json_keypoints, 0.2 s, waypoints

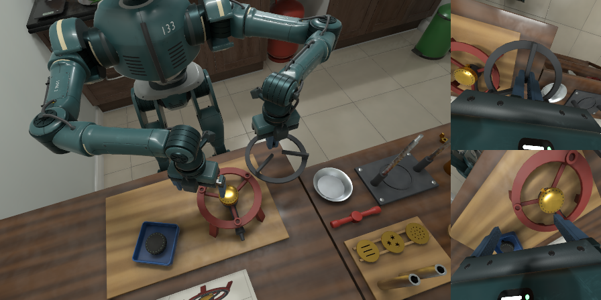R 506 25 902, 1 0 -100, 48 88 0, 110. L 438 256 912, -1 1 -100, -2 100 1, 8. Base. Camera 797 62 1491, -55 9 -83, 28 96 -9
{"right": {"points": [504.8, 25.5, 1022.0, 475.0, -31.9, 901.9, 537.3, 81.7, 902.1]}, "left": {"points": [439.2, 255.4, 1031.9, 437.6, 270.0, 912.0, 438.2, 242.2, 911.8]}, "base": [0.0, 0.0, 0.000]}

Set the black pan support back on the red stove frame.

{"right": {"points": [494.4, -30.5, 1024.8, 463.9, -87.8, 904.9, 526.1, 25.8, 904.8]}, "left": {"points": [455.5, 202.9, 1035.4, 455.0, 213.6, 915.5, 455.3, 193.6, 915.4]}, "base": [-0.1, -0.2, 0.000]}
